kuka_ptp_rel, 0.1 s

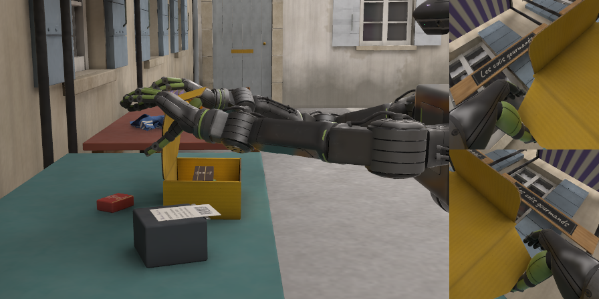R joints 69 39 -51 82 29 -17 26, 729 -184 206, 86 22 -47, 39 32 86, 89, tips 14 -6 124, 21 98 125, 4 98 125, -13 99 122, -27 98 106. L joints 95 43 -93 80 -28 -17 109, 734 166 209, 85 -24 -46, -38 32 -87, 87, tips 13 6 124, 20 -94 128, 4 -98 125, -13 -98 121, -28 -99 105. Torso joints 233. Base. Camera 542 1395 390, 2 -98 -18, -100 -2 -1

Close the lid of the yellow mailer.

R: PTP_REL {A1 -0.76, A2 0.27, A3 1.24, A4 2.63, A5 -0.97, A6 -2.16, A7 0.74}
R: GRIP(88.2)
L: PTP_REL {A1 1.87, A2 0.70, A3 -1.71, A4 2.64, A5 2.48, A6 -1.83, A7 -1.36}
L: GRIP(86.2)
